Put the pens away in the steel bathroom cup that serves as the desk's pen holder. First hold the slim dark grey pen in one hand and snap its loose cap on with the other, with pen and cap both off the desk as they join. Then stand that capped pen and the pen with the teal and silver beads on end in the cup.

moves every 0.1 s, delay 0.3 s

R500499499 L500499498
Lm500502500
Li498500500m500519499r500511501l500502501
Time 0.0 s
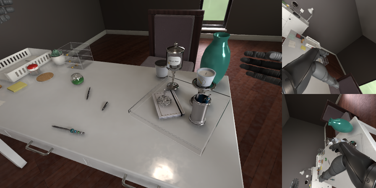C539 R566543330407484532523544587096t515488623i521606624m504606625r487607622l472604602e609597238 L431505351538510592592497462096t515512623i521394624m504394625r487393622l472396602e380553286

L501498499i496500500m500544485r500542494l502524507
Li495500500m502555462r502564467l506554496
Lm502542456r503552448l507561468
Li498500500m502518468r502524456l504538454
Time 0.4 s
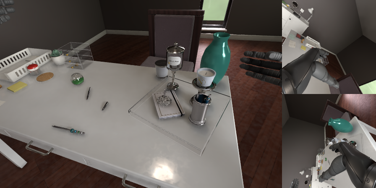C539 R566543330407484532523544587096t515488623i521606624m504606625r487607622l472604602e609597238 L431505351538510592592497462086t515512623i518395624m504427618r487422620l473410608e380553286

Ll502512463
Lm500501494r500500495l500500483
Li500501500m500500496r500499495
L500505501499499500500t500494501i500506501
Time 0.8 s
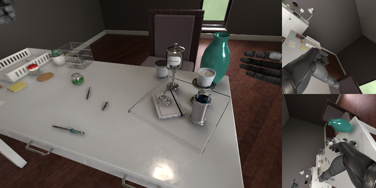C539 R566543330407484532523544587096t515488623i521606624m504606625r487607622l472604602e609597238 L431505351538510592592497462072t515512623i516395624m506456578r490460571l478461563e380553286

L500514506496498501500t500489501i500511501
L499525512492497502500t500488501i499515498r500500499
L499536518488496502500t500489499i499514492
L498542521487494502500t500489494i500513485
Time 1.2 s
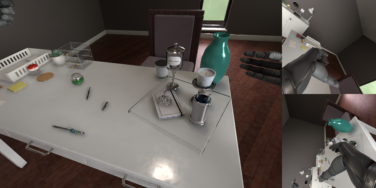C539 R566543330407484532523544587096t515488623i521606624m504606625r487607622l472604602e609597238 L431508352537512592593497463063t515507624i516401625m506456575r490459566l478461560e380554286

L498544522487494502500t500487485i501511485
L499544522486494502500t501489484i502510491e505507507
L499544522486494503500t501492488i502510497
L498543521486494503500t501490494i501506499
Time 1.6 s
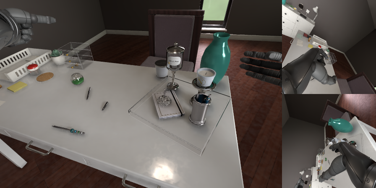C539 R566543330407484533523544587096t515488623i521606624m504606625r487607622l472604602e609597238 L430526361530530591595494471037t516490618i515421611m506456575r490460566l478461560e382557288

L498544522486495502500t501490498i501505500
L498544522486495502500t500494500i500501500
L499544522486494503500t500496499i501507498m500500498r500500499l501499498
L498544522487494503500t500503500i500503500m500501500r500501500l501500500
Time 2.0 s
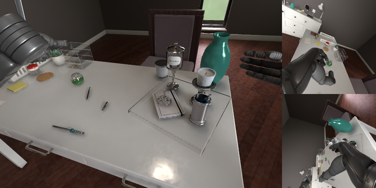C539 R566542330407484533523544587096t515488623i521606624m504606625r487607622l472604602e609597238 L428548372521551584598492481019t517477606i517430608m506456575r490460566l478461560e385560292

L498545523486494503500t500498500e516509514
L498544523487494502500m500500501l500500501
L499543522487494502500
L499544522486495502500t501495498i501506497m500500499r500499499l500499499
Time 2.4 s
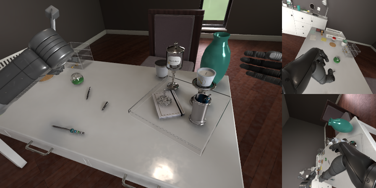C540 R566542330407484533523544587096t515488623i521606624m504606625r487607622l472604602e609597238 L427565380513565575599493489016t517476606i518434608m506457574r490460566l479461560e391565297

L498544523486495503500t501488495i502513494m500500497r500500497l501500497
L498544523487494503500t500499500i499499500m501500500r500499500l501500500
L498544523487494503500t500503502i499495503m500500501r500500501l500500501e532506517
L498544524488495502500e534504517
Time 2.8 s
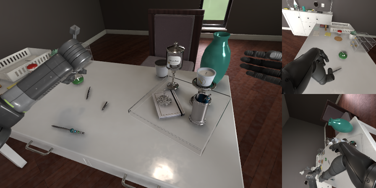C540 R566542330407484533523544587096t515488623i521606624m504606625r487607622l472604602e609597237 L426585389505580560600495499006t517469605i518439605m506457573r490460565l479461559e400570303

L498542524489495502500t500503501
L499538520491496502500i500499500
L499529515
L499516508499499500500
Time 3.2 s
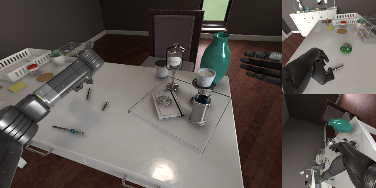C539 R566543330407484533523544587096t515488623i521606624m504606625r487607622l472604602e609597237 L425605399498589545600499507011t517472606i518435608m506457574r490460566l478461560e415573310

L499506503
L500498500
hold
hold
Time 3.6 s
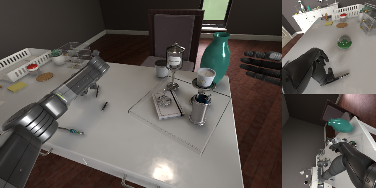C540 R566543330407484532523544587096t515488623i521606624m504606625r487607622l472604602e609597237 L424614404496592540600500510012t517472606i518434608m506457574r490460566l478461560e423574313

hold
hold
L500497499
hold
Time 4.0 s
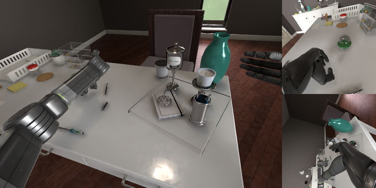C539 R566543330407484533523544587096t515488623i521606624m504606625r487607622l472604602e609597237 L424614404496591540600500510012t517472606i518434608m506457574r490460566l478461560e423574313

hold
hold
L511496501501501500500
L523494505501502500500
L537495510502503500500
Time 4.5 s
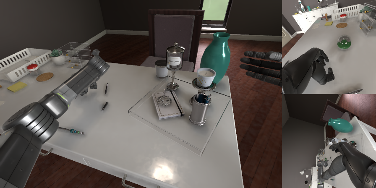C539 R566543330407484533523544587096t515488623i521606624m504606625r487607622l472604602e609597237 L424614404496591540600500510012t517472606i518434608m506457574r490460566l478461560e423574313

L544498512502503501500
L541501511502502501500
L530503507502501500500
L515502503
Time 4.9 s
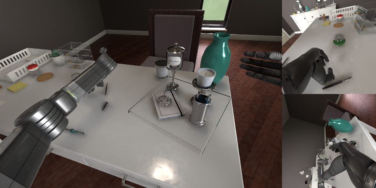C539 R566543330407484533523544587096t515488623i521606624m504606625r487607622l472604602e609597237 L438613408498591542600500506012t517472606i518434608m506457574r490460566l478461560e434573316

L504500500501501500500
hold
L499499498
hold
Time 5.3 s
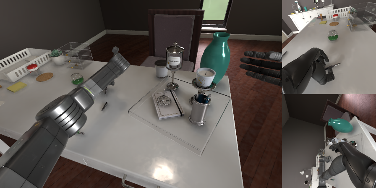C540 R566543330407484532523544587096t515488623i521606624m504606625r487607622l472604602e609597237 L446614410498590544600500505012t517472606i518434608m506457574r490460566l478461560e442572317

L500504499
L500509499
L500511498
L500509499
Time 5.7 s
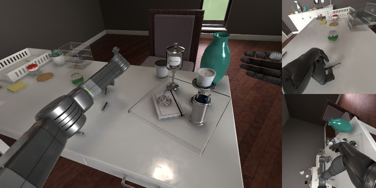C539 R566543330407484533523544587096t515488623i521606624m504606625r487607622l472604602e609597237 L446615410498590544600500504012t517472606i518434608m506457574r490460566l478461560e442572317

L500507499
L500505498
L500503498
hold
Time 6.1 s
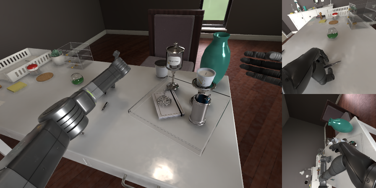C540 R566543330407484533523544587096t515488623i521606624m504606625r487607622l472604602e609597237 L446619410498590544600500504012t517472606i518434608m506457574r490460566l478461560e443574316

hold
R500499499
Lt500498500i500503500
Lt500495500i500505500
hold
Li501505500
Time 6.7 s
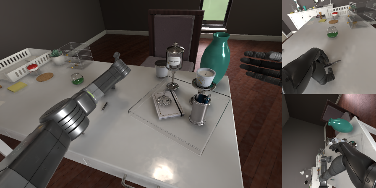C539 R566543330407484532523544587096t515488623i521606624m504606625r487607622l472604602e609597237 L446620410498590544600500504011t518471606i518435608m506457574r490460566l478461560e443574316

Li501505500
Lt500499500
Lt499498500i500505500
Lt499497500i500505500
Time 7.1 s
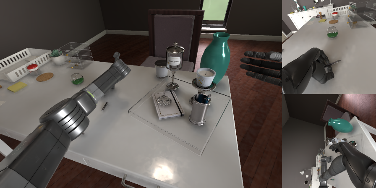C539 R566543330407484532523544587096t515488623i521606624m504606625r487607622l472604602e609597237 L446620410498590544600500504003t518467606i519441608m506457574r490460566l478461560e444574316

Lt499497500
Lt500501500i500500499
Lt500499499i500502498m500500499r500500499l501500499
Lt501496498i501504497m500500497r500500497l501500497
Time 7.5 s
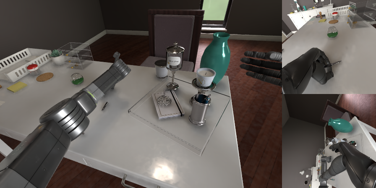C539 R566543330407484532523544587096t515488623i521606624m504606625r487607622l472604602e609597237 L446620410498590544600500504000t518465606i519445608m506457574r490460566l478461560e444574316

Lt500495498i501505498
Lm500500497r500500497
Lt500495498i501505498m500500497r500500497l501500498
Lt500494498m500500497l501500498
Li501506498m500500497r500500497l500500498
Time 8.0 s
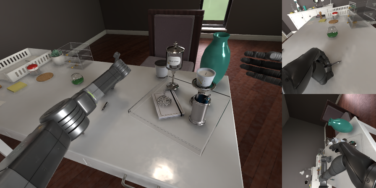C539 R566543330407484532523544587096t515488623i521606624m504606625r487607622l472604602e609597237 L446620410498590544600500504000t518465605i519445607m506457571r490460563l479461557e444574316

Lm500500497r500500497l500500498
Ri499500500m500493500r500499500
Ri497500500m500467494r500480501l501492504 Lm500500497r500499497l500499498
Ri495500500m501444473r501448487l503463506
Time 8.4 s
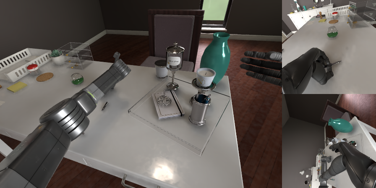C539 R566543330407484532523544587096t515488623i521606624m504606625r487607622l472604602e609597237 L446620410498590544600500504000t518464606i519446608m506457568r490460560l479461555e444574316

Ri495500500m502449457r502437457l507439486
Rm501472460r502457447l506446460 Lm500499498r500499499l500499499
Rm501492478r502485460l505472455
Rm501497493r501499486l501496473
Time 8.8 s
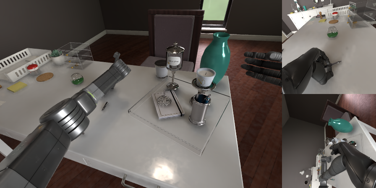C539 R566543330407484533523544587080t515488623i517605624m505560610r488568617l473580609e609597237 L446620410498590544600500504000t518465606i519446608m506457564r490459557l479460552e444574316

Rm500499494r500500498l500500491 Lm500499499r499499499l500499499
Rr500500498
Rl500500498
hold
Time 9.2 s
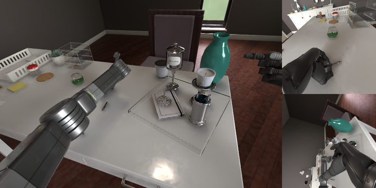C539 R566543330407484532523544587072t515488623i515605624m506543578r490540569l479539563e609597237 L446620410498590544600500504000t518465606i519446608m506456563r490459557l478459551e444574316

Rr500500498l500500498
Rl500500498
hold
hold
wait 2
